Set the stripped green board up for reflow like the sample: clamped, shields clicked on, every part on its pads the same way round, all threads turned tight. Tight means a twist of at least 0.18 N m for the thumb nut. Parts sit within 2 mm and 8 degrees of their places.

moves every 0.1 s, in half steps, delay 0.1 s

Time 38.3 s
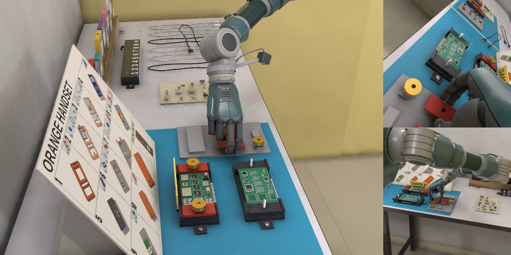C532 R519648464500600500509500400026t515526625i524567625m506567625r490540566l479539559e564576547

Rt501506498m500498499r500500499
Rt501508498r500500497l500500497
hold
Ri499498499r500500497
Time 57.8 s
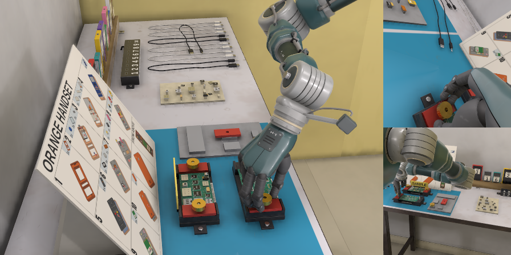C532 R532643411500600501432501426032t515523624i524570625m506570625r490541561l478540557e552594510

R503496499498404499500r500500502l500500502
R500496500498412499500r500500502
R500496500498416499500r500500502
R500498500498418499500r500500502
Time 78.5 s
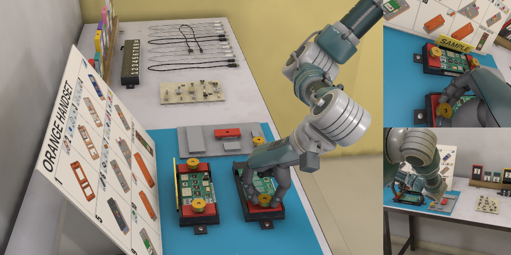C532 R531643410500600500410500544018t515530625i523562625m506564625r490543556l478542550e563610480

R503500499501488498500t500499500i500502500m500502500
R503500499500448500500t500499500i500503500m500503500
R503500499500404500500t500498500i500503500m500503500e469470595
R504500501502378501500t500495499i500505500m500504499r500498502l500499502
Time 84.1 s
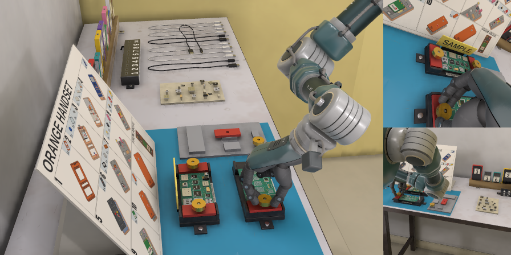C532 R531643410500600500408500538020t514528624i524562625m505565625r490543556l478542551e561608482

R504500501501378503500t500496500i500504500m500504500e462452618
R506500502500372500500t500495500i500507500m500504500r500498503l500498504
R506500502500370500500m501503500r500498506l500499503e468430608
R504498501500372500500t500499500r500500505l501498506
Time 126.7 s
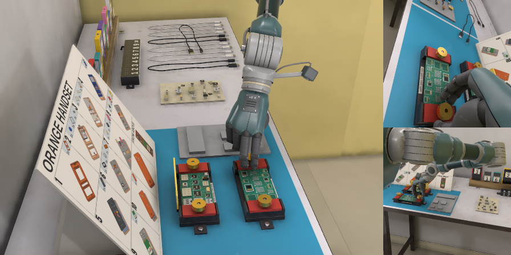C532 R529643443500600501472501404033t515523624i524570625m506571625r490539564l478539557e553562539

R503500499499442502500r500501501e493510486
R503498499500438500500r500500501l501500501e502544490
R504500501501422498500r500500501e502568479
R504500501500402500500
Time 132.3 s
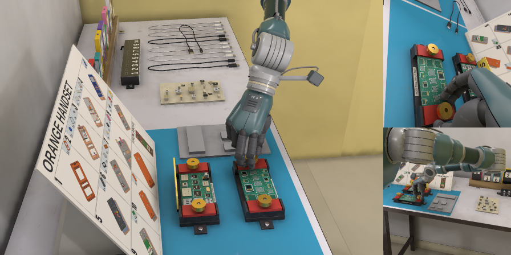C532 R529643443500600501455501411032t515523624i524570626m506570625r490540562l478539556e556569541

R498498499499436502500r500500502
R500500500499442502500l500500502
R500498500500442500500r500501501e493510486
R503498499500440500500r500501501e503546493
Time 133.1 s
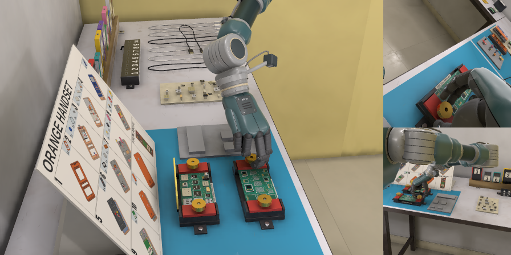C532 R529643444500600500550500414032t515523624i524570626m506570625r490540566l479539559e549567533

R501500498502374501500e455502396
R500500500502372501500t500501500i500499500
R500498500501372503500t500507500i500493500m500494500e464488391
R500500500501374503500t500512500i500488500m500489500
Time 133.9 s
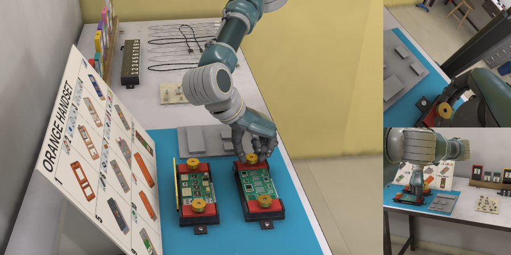C532 R528643444501600499594500535020t516529624i523563625m506565625r490540565l479539559e538567500

R503500499502532501500t500511497r500500497l501501497e502498516
R504500500501578503500t501512496m499496498r500500497l501501498
R504498500499614502500t501513496i500496499m499494498l500500498e520510585
R504498500498626499500t501511497i500497499m499495498r500500497l500500498
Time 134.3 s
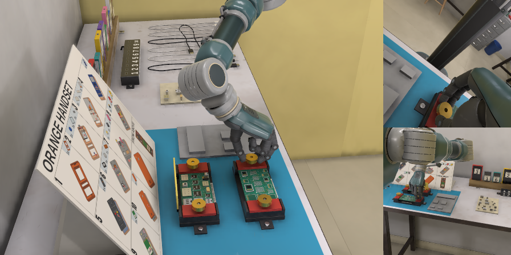C532 R528643444500600500600500502018t516531624i523562624m506564624r490540561l479540555e539567504

R505498498498628499500t501512497i500496500l500500498e538506605
R503498497500628500500i499496499m500494498r500501497l500501498
R504498495500622500500l500501498e544490595
R502500494498612499500t501513496i499495499m500493498
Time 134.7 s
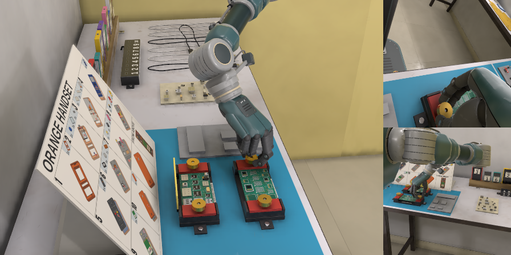C532 R529643444500600501566500425017t516531624i523562625m506564624r491541558l479540553e546569524

R501498496497602501500r499501499l500501499e526466558
R501498496499584502500t501509498i500498500m500495499
R500498496499570502500i500497499r499501499l500501499
R500500496500562500500r500501499e505476515
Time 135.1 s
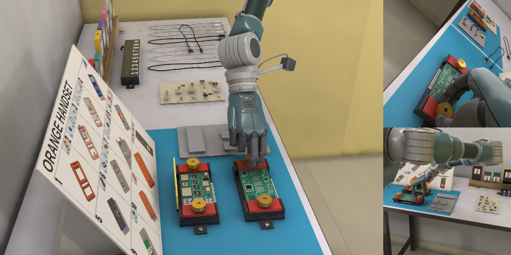C532 R529643443500600501506501400018t516531624i524562625m506564625r490542557l478541551e551563537

R501500496498560499500t500511497m500495498r500502499
R501500496498564499500t500510497i499498499m500496498
R501500496500568500500t500512496i499497499
R501500496500570500500t501513496m500495498
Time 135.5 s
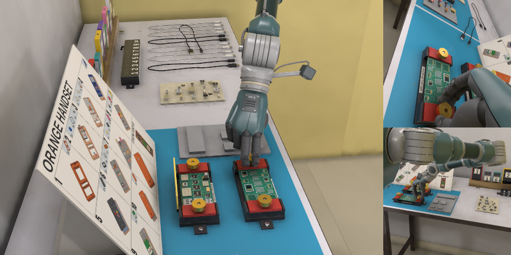C532 R529643443500600500464500407018t516530624i524562625m506564625r490543556l478542551e553562540

R499500497500578500500t501514496i499496499m500494498
R499500497500598500500e513572479
R497500497502614501500
R497500497502624501500m499493498
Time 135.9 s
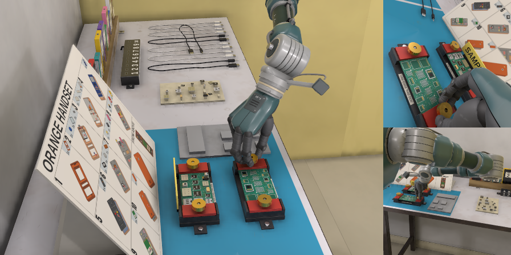C532 R529643443501600499418500443017t515531624i523562625m507564625r490543556l478542551e558576540

R498500499500628500500e488580407
R497500501500630500500
R499500502502614501500
R502500501504570500500e495538436
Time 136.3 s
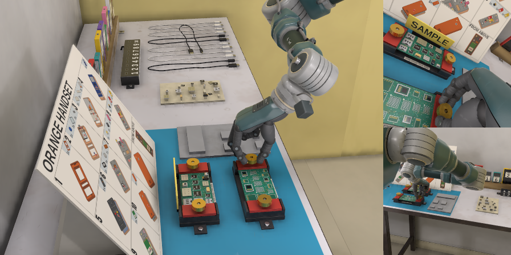C532 R528643442500600498403500525017t515530624i523561625m506563625r490543556l478542551e556591523

hold
R501500503503506499500
Rt502513496i500498499m500495497
R502500501t502512497m500495498
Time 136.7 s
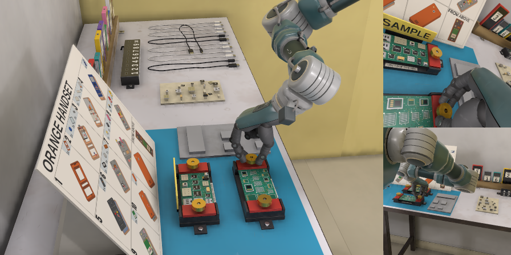C532 R528643442500600499410500544017t516530624i523561625m506563625r490543556l478542551e555596515

Rt500506499i500499500m500498500
R502498501503498499500t499500500i499500500m500500501
R502500501501496498500t499499500i500501500m500501500
R502500501500494500500t500499500i500502500m500502500
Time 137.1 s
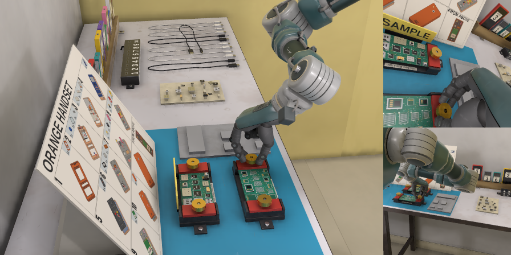C532 R528643443500600500410500543020t516529625i523562625m506564626r490543556l478542551e555596515

R503500499500462500500t500498500i500502500m500503500
R503500497502418501500t500497499i500504500m500504500e501452574
R503500499502384501500t499495500i500505501m500504500r500498503l500498504
R504500500500374500500i500505501m500503500r500496505l500499503e514420605
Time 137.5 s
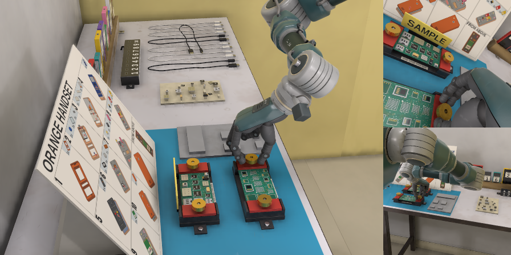C532 R528643443500600500400500509026t516526624i523565625m506568625r490543556l478542551e555592521

R504498500500374500500t499498500r500499505l501498506
R505498498500376500500i500502500m500501500r500499503l501499503e507414569
R505498498498388499500r500500502l500500502
R503496499498408499500r500500502l500500502
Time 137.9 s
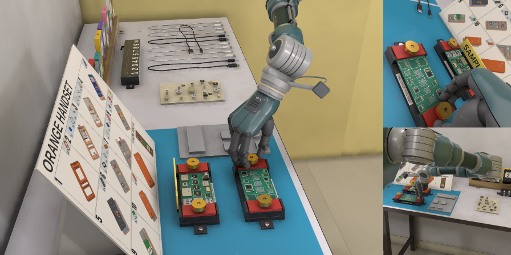C532 R529643443500600502428501430032t515523624i523570626m506570625r490541562l479539556e557577538

R503496497497424501500r500500502e474420500
R503498497498430499500r500500502
R501498498498436499500r500500502l500500502
R498498499500442500500r500500502
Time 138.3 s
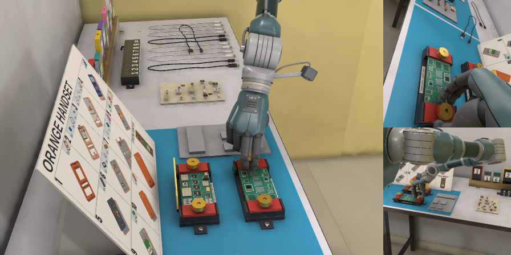C532 R529643443500600501474501403032t515523624i523570626m506570625r490540564l478539558e552561539

R500498500499446502500l501500501e494506489
R503498499500446500500e507548499
R506500500500434500500e512576496
R504500501500414500500e500576472
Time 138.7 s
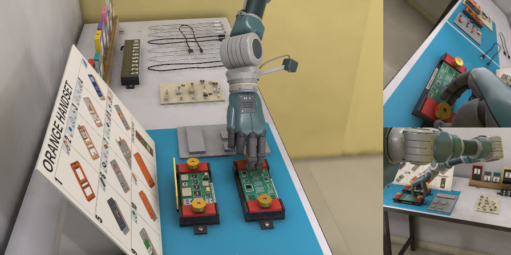C532 R529643443500600500512500401032t515523624i523570626m506570625r490541566l479539559e550559536

R502500501500396500500
R501498498500384500500
R501498498502376501500e454506400
R501500498502374501500
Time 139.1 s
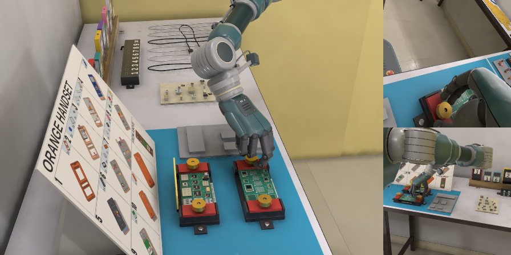C532 R529643444500600499575499433032t515523624i523570626m506570625r490541566l479539559e547570527

R500500500501372503500t500503500i500496500m500497500e461488392
R500500500501372503500t500509500i501491500m500491500
R498498499503384503500t500509500
R500500500504428501500t500505499i500498499m500498499
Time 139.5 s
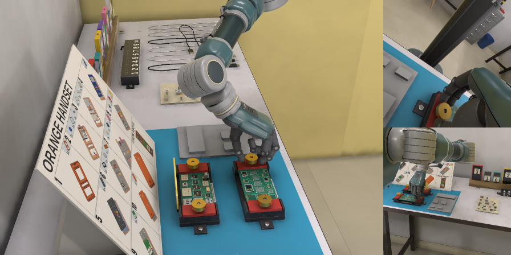C532 R528643444501600498599499514022t515528624i524564626m506565626r490541566l479539559e540569506

Rt500508497i499498498m500498498r500500498l500500498
Rt500513496i499496498m500496497r500500497
R502500501501512503500t500508498i499498500m500498499l501500497e499494504
R503498499501556503500t500509498i500498500m500497499r500500497
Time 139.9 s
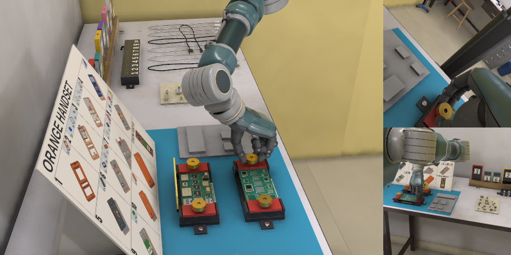C532 R528643444501600499594499534018t515530624i523562624m506564624r490541563l479539558e538568500

R503498499501598503500t500510497r500500497l501500498
R504500500500622500500t500507498i500498499m500497499l500500498e527514595
R504500500498626499500t501508498i499497499m500495499r500500497l500500498
R503500497498628499500t502510498i499496499l500500498e541502607
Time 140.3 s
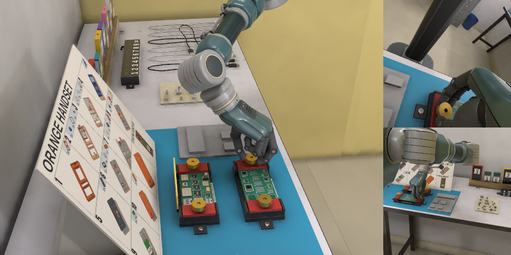C532 R528643444500600500595500469018t514530624i524562625m506564625r490540560l479539555e541570511

R503498497500626500500t502511497m500494498r500501497l500501498
R501500496500616500500t502513497i499495499m500493498l500501498
R501500496497606501500e535478570
R501500496499592502500r499501499l500501499
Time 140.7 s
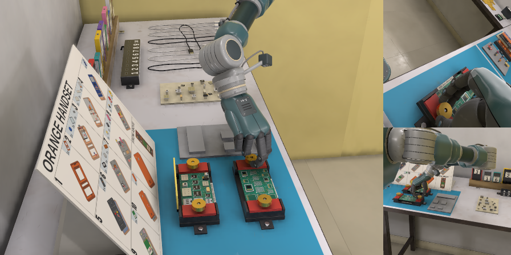C532 R529643443501600501541500409018t515530624i523562625m507564625r490541557l479540552e549570531

R501498496499578502500i499494498l500501499e513464533
R501500496500566500500t501511497i499495499r500501499
R501500496498562499500t501509498i500496499m499495498r500501499e507482516
R501500496498564499500
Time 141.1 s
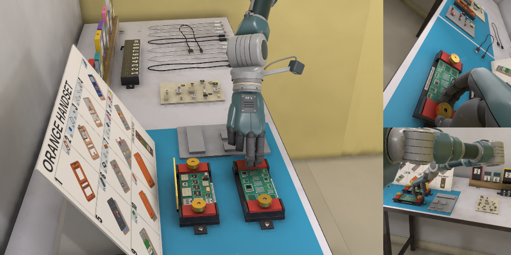C532 R529643443500600501490501401018t515530624i523561625m507563625r490542556l478541551e552563538

R501500496500568500500t501511497r500501499
R501500498500572500500t501510497i499497499m500496499
R501500498500576500500
R499500497500592500500t502512496i499496498m500494498
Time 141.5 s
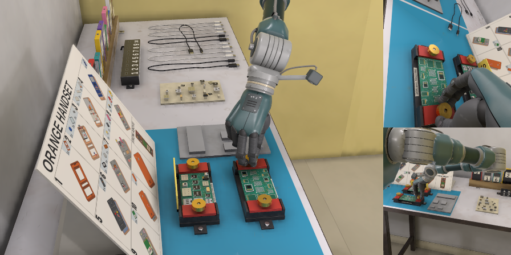C532 R529643443501600500446500416018t515530624i524561625m506564625r490543556l478541551e556569541

R499500497502610501500t501511497e507582460
R499500497499622502500t502512497
R499500497499626502500t501513497i499495499e486578411
R498500499500628500500t501514496
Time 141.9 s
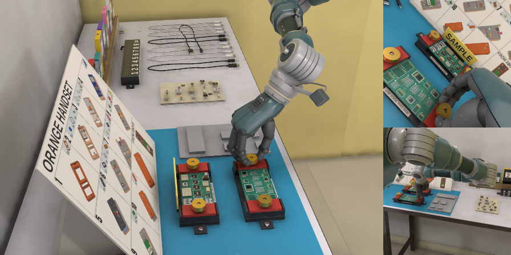C532 R529643443500600499403500476018t515530624i524561624m506563625r490543556l478541551e558584534

R498500499503622499500
R500500500503584499500e497544421
hold
R502500501502508501500
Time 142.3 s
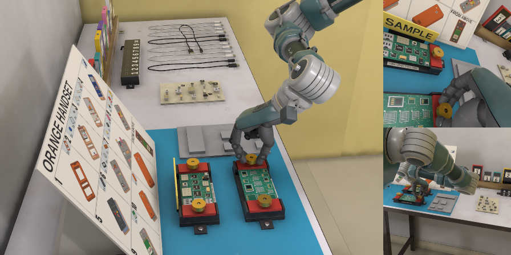C532 R528643442500600499410500543017t514530624i523561625m506564625r490543556l478541551e557598516

Rt502512497
Rt502514496
Rt501508498i500497499m500496499
R500500500503498499500t500501500i500499500m500499500
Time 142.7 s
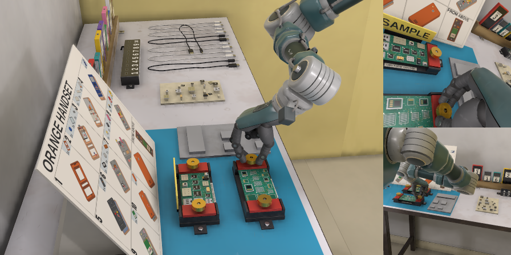C532 R528643443500600499410500544017t515530624i523561625m506563625r490543556l478541551e557598515

R500500500501496498500t500499500i500501500m500501500
R503500499500496500500t500499500i500502500m500502500
R503500499500476500500t500499500i500503500m500503500
R503500497502430501500t499498500i500503500m500504500
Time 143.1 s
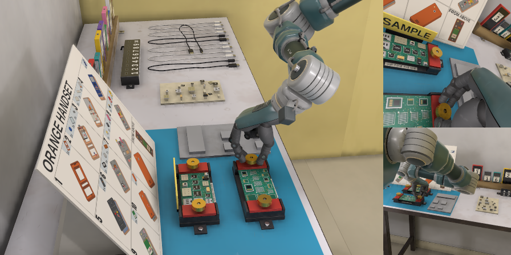C532 R528643443500600500409500542021t516527625i524563625m506565625r490543556l478541551e557597515

R501498498500392500500t499495500i500506500m500505500r500499502l500499502e504436598
R504498500500376500500i500506500r500498506l500499503
R504498500500374500500r500499505l501497504e511416597
R505500498499374502500r500499503l501499505
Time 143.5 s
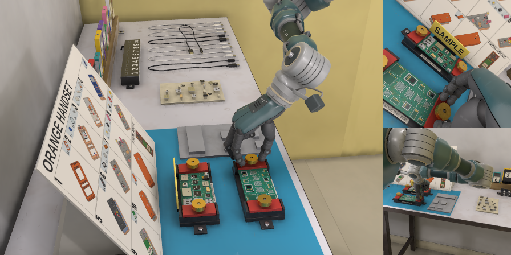C532 R528643443500600501404501472031t515523625i524569625m506570625r490541559l478540553e557587530

R503498497497384501500t501500500r500500502
R505496498498404499500t500501500r500500502l500500503e489422528
R503496497498420499500r500500502
R503498497498428499500r500500502l500500502e466416489
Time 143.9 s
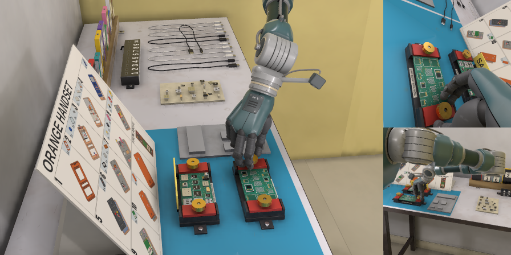C532 R529643443500600501448501415032t515523625i524570625m506570625r490541563l479539558e557572541

R503498499498432499500r500500502
R500496500500438500500r500500502
R500498500500442500500e484486481
R501500498500442500500r500499501e499532491
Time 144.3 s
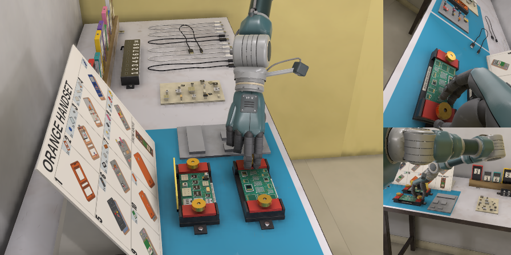C532 R529643443500600501491501400032t515524625i524570625m506570625r490541565l478539560e551558537

R503500499500432500500e508570490
R504500501500412500500
R504500501500396500500
R501498496500384500500
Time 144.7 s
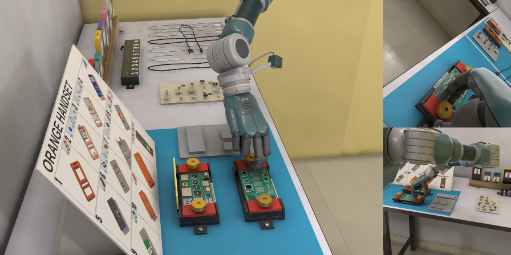C532 R529643444500600500542500409032t515524625i524570625m506570625r490540566l478539560e550567534

R501498496501376503500
R501500498501372503500e455496392
R500500500502372501500t500504500i500498501m500496500
R498498499504372501500t500510500i500492501m500491500
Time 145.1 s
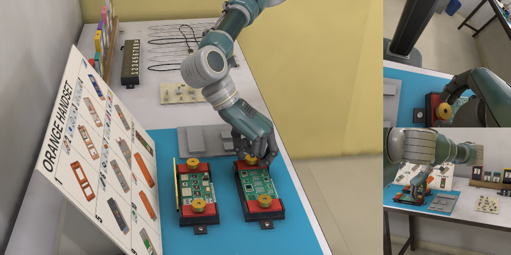C532 R529643444500600499596500471032t515524625i524570625m506570625r490540566l478539560e543570516

R500498500504384501500t500511500i500489500m500489500e478486409
R500498500503428503500t500505499i500498499m500498499
Rt500509497i499500499m500499498r500501498l500500498
Rt500512495i499499498m500497497r500500497l501500497
